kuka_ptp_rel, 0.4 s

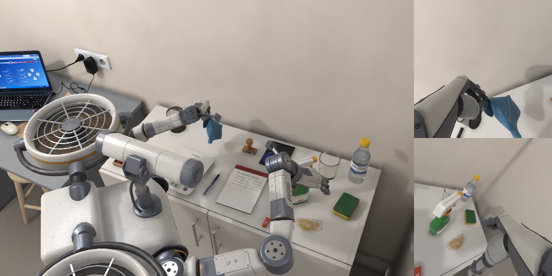R joints 99 16 -81 84 -117 88 -113, 531 9 232, 0 0 -100, 100 0 0, 96, tips 15 -12 123, 21 106 124, 4 106 125, -13 107 122, -28 104 102. L joints -43 68 57 122 30 -89 66, 347 532 183, 15 27 -95, -47 -83 -31, 0, tips 17 -47 121, 20 -59 126, 3 -48 122, -10 -43 56, -22 -42 51. Torso joints 486. Camera 95 -703 1303, 14 70 -70, 95 -29 -10

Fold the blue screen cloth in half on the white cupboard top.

L: PTP_REL {A1 -0.14, A2 -1.60, A3 0.20, A4 -1.59, A5 -0.78, A6 0.63, A7 -0.75}
